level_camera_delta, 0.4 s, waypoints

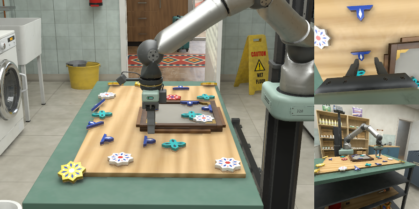R -20 467 1222, 0 100 0, 3 0 100, 46. Camera 529, 0 31 95, 100 1 0

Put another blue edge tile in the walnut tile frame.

R500513481
